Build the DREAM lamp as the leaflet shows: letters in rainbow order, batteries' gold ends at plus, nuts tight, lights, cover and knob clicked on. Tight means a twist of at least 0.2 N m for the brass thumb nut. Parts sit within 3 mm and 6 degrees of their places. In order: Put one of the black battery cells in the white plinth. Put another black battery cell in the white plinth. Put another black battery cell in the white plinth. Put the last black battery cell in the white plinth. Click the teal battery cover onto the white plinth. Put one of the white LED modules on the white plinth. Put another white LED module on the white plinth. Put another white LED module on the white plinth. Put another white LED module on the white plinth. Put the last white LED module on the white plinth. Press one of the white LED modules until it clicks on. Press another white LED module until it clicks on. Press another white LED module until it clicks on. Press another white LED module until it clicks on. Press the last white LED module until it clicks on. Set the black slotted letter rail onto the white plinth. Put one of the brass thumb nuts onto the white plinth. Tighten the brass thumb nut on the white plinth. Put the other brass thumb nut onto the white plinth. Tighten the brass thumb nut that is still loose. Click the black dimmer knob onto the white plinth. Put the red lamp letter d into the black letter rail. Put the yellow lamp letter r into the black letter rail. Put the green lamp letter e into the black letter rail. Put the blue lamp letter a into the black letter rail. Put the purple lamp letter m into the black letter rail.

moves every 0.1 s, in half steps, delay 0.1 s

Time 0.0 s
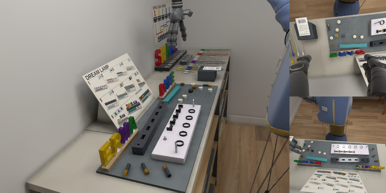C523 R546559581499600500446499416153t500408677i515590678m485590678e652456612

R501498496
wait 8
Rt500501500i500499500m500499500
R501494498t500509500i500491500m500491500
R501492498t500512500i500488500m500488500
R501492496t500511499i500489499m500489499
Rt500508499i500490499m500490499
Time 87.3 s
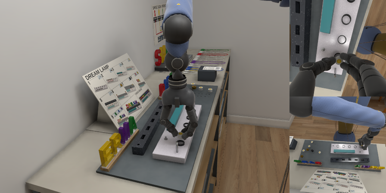C523 R523615426500600500597500477011t500483675i515515677m485518677e545484521

hold
hold
hold
R501498498
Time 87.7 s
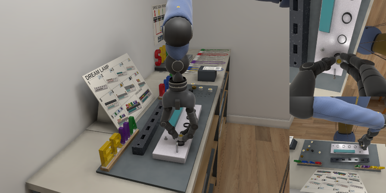C523 R523615426500600500598500478011t500483676i515515677m485518678e545485521

hold
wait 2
R499504498498500499500
R496510499496500501500
R496514499
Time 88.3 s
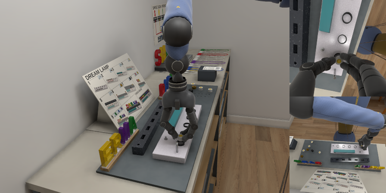C523 R523616426500600500598500478011t500483676i515515677m485518678e545485521

R500512500498500499500
R501512498t500513495i500493498
R501510498
hold
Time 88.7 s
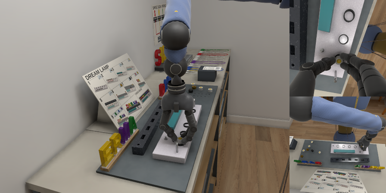C523 R522619426501600498598499478011t500483676i515515677m485518677e545488523

Rt500515494i500492497m500485495
Rt500517492i500490496m500484493
Rt500519492i500489496m500482493
hold
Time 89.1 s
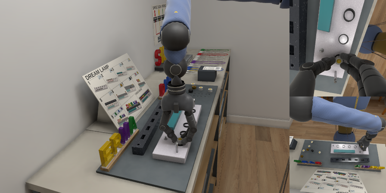C523 R522619426501600498598499478011t500483676i515514677m485518677e545488523

Rt500516493i500491496m500486494
R501500498t500506498i500496499m500494498
R501498498t500499500i500501500m500501500
Rt500498500i500502500m500502500
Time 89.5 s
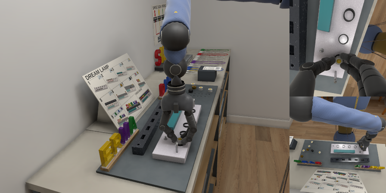C523 R522619427501600498598499478012t500482676i515515677m485518677e545488523

R503498497t500497500i500503500m500503500
Rt500497500i500504500m500504500
Rt500495500i500507501m500505501
hold
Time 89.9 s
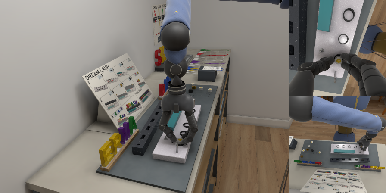C523 R522619426500600498598499478019t500478676i515518677m485522677e545488523

Rm500501500
R501498498
hold
hold
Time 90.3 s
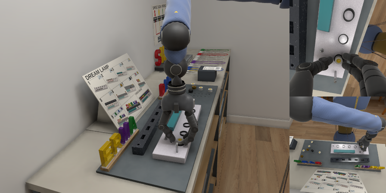C523 R522619426500600498598499478026t500475676i515523678m485523678e545488523

R501494498i500501500
R501482498
R502462501
R504432507
R505406518e528434527
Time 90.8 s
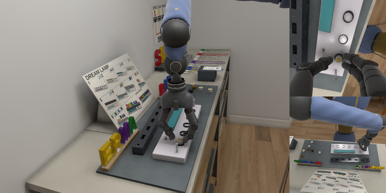C523 R522614427500600498598499478026t500475676i515524678m485523678e547483525

R507396540
R514400562
R520418585
R522438600e570458589
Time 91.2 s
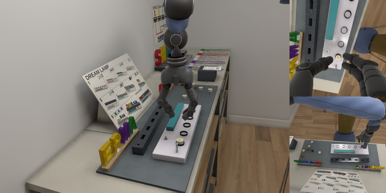C523 R525593437500600497598500478026t500475676i515524678m485523678e558469538

R522462612502500499500e574470592
R523478617e578486593
R525494617e580502593
R525502617e581508589
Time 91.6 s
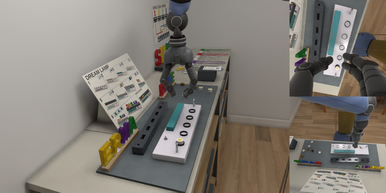C523 R529586459500600498598500478026t500475676i515524678m485523678e570464553

R527512618e582514586
R525520617e581520579
R525528615
R526532613504502501500
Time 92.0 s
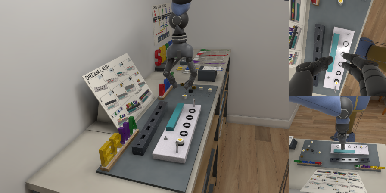C523 R535589488500600498598499478026t500475676i515524678m485523678e593468576

R524536613e579532564
R525540611e579532558
R523542608e578534553
R524548607
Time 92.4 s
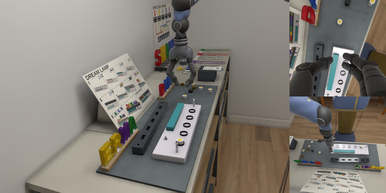C523 R540598513500600499597500477026t500475676i515524678m485523678e610475589

R522552604
R522556600
R518552582e551532527
R515546563e531526515
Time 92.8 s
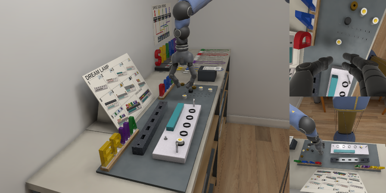C523 R545610535500600498597500477026t500475676i515524678m485523678e624484597

R507532535504500501500e518522511
R504522514
R502512501
R501506498
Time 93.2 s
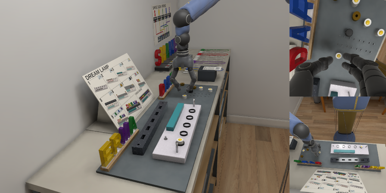C523 R546616542500600500597500478026t500475676i515524678m485523678e626486598

hold
hold
hold
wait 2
R503506497
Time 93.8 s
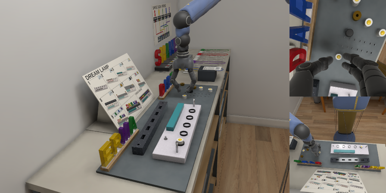C523 R546618542500600500597500477026t500475676i515524678m485523678e626487599

R503516497
R503528497
R501532496
R501528496
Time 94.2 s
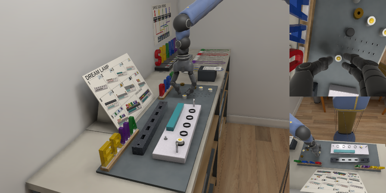C523 R547623542500600500597500477026t500475676i515524678m485523678e625490599

R501516496500500500500
R503506497
hold
Rt500503500i500497500m500497500
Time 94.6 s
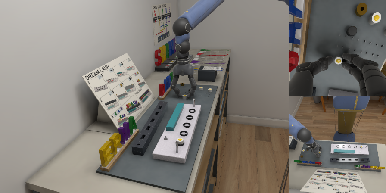C523 R547626542500600500597500477026t500475676i515524678m485523678e624492599

Rt500504500i500496500
Rt500504500m500496500
Rt500504500i500496500m500496500
Rt500504500i500496500
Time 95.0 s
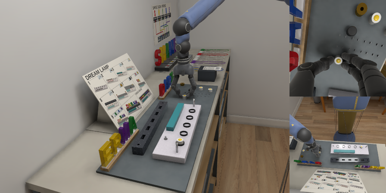C523 R547626542500600500597500477018t500479676i515520678m485520678e624492599

Rt500501500i500496500m500496500
Rt500506498i500497499m500496499
Rt500519491i500487494m500486494
Rt500530484i500479490m500477489
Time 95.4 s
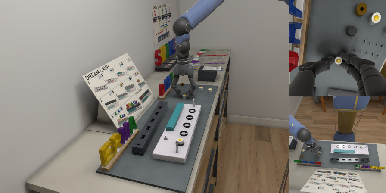C523 R547626542500600500597500477014t500481676i515516677m485518678e624492599

hold
Rt500522490i500485494m500480492
Rt500518492i500488495m500482493
Rt500519492
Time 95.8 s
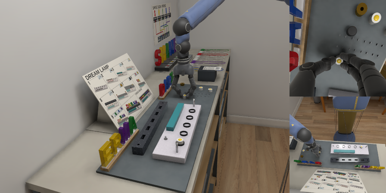C523 R547626542500600500597500477010t500484675i515515676m485518677e624492599

R501494496
R500480494
R498464485e502480499
R494446455e484468489
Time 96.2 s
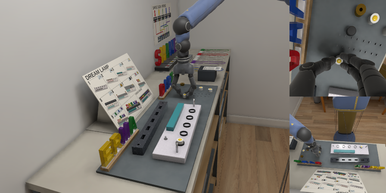C523 R547624542500600500597500477011t500483675i515515676m485518677e624491599

R487436421t500518492i500488496e458466478
R482442395500498500500t500519491e435466465
R480454382t500522489i500485494m500479491
R479464376501498498500t500524488i500483493m500477490
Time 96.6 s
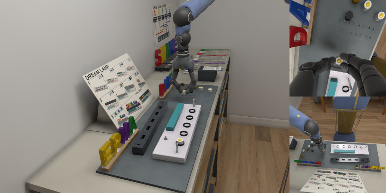C523 R543612524499600500598501478011t500483675i515515676m485518677e616483594

R482472374t500523489i500484494m500478491
R480478372498498499500t500520491i500487495m500481492e407488438
R480482372m500480492e409488433
R480486372500498500500t500516493i500490496m500484493e406492428
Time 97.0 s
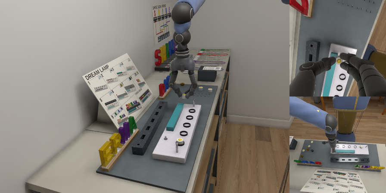C523 R538606494500600500598500479011t500483675i515514677m485518677e590478577

R478492371t500518492i500488496m500482493e406502421
R479496369498498499500t500516494i500491497m500484494e411504419
R481502370e416510416
R480508372498498501500t500517493i500490496m500483493e418514408
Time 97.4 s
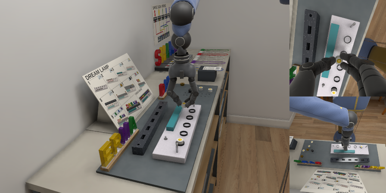C523 R533606467501600500598499481011t500483676i515515677m485518678e569478558

R481514376499498502500t500515494i500491497m500484494
R484522394t500516493i500490496m500483493
R488530418t500513494i500492497m500486494
R493530450t500515493i500491496m500484493
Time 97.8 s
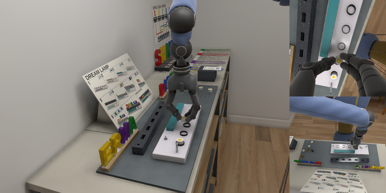C523 R529611445500600501598500481011t500483676i515515677m485518678e554483539

R498524477498498501500t500514494i500492497m500485494
R500514494
R501506498t500513494i500493497
hold
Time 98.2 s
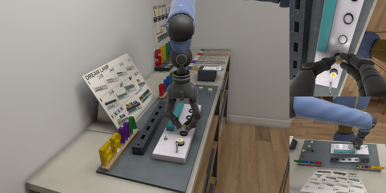C523 R529615442500600500598500482011t500483676i515515677m485518677e552486537

hold
hold
Rt500515494i500491497m500484494
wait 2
R499504498499500498500
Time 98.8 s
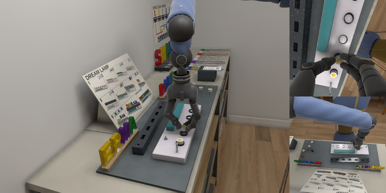C523 R529615442500600500598500482011t500483675i515515677m485518677e552486537

R497510497497500497500
R499514498
R501512498499500498500
R501510498
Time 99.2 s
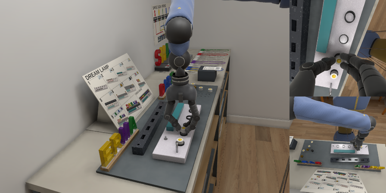C523 R528618442501600498598498482011t500483676i515515677m485518677e552489538

R501508498e500502500
R501504496
hold
Ri500492497m500485494
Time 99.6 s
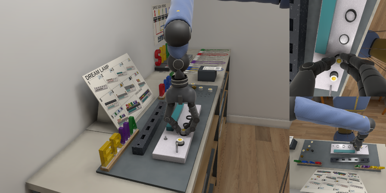C523 R528619442502600498598497482011t500483676i515515677m485518677e552489538

hold
Rt500517493i500491497m500483493
Rt500514494i500492497m500486495
Rt500505498i500497499m500495498
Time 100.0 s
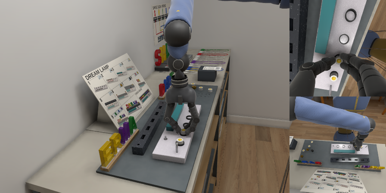C523 R528619442502600498598497482011t500483676i515515677m485518677e552489538

R502498499t500499500i500501500m500501500
Rt500498500i500502500m500502500
Rt500497500i500504500m500503500
Rt500496500i500505500m500504500
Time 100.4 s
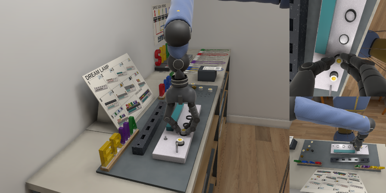C523 R528619442502600498598497482015t500481676i515516677m485520678e552489538

hold
Ri500504500m500502500
Rt500498500i500503501
R501494496i500503501
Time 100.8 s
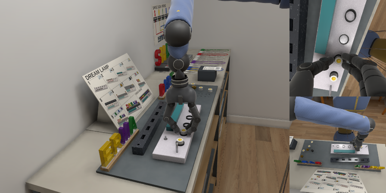C523 R528619442502600498598497482023t500477676i515520677m485523678e552489538

R501482498t500498501
R503466503
R511442520500498500500i500501500
R522424540502494501500
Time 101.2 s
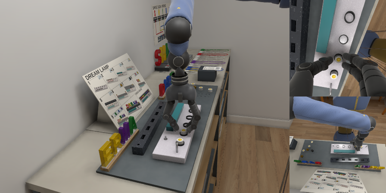C523 R528616442502600498598497482026t500475677i515523678m485523678e553487538

R535424566502492501500
R546440588500490500500e575454586
R552458602500488500500e586466593
R553472607502486501500e590480594
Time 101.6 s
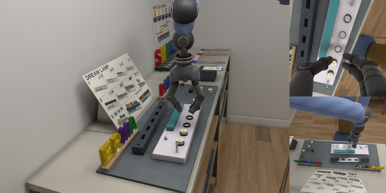C523 R537600458501600498599499489027t500475677i515524678m485523678e570474557

R555484607502486499500e594492593
R553490605501486498500e600494589
R555496605502486499500e604500588
R555500607502488501500e608510581
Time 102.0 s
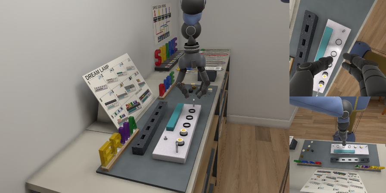C523 R548597482501600498600499499027t500475677i515524678m485523678e591472576

R557506608502488499500e612516580
R557510608502486499500e618520575
R555512605502486501500e622524568
R553514605502488501500e626528563
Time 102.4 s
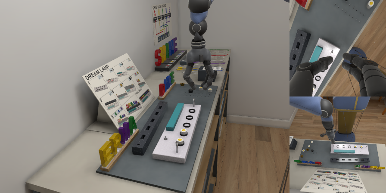C523 R560599505501600499600499509027t500475677i515524678m485523678e617476592

R555516605502488501500e630532556
R555520605502486501500e630536547
R554524603504486501500e626538540
R552526602504488501500
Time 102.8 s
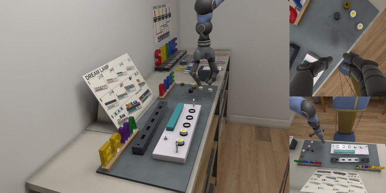C523 R572604529500600499598500519027t500475677i515524678m485523678e644483603

R552530602502488501500
R549534597502488499500
R542536579502490501500e589538509
R531534559502492501500
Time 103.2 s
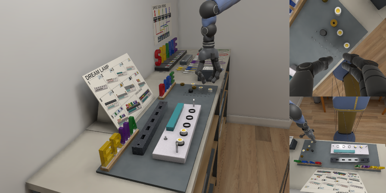C523 R583611550500600499596500528027t500475677i515524678m485523678e669493607

R517526534
R508518515
R501510502
R501504498502500501500
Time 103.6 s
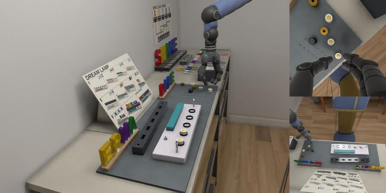C523 R586617557500600499595500530027t500475677i515524678m485523678e673496608

hold
hold
hold
hold
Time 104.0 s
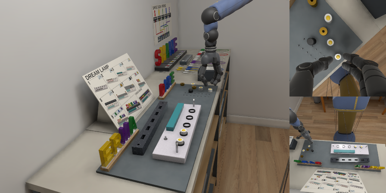C523 R586618557500600500595500530027t500475677i515524678m485523678e673496608

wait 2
R501506496
R501518496
R501528496
R501532496
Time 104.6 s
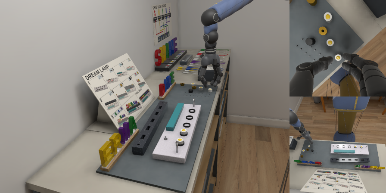C523 R586621557500600500595500530027t500475677i515524678m485523678e672496608

R499526496
R501518498
hold
R503500497
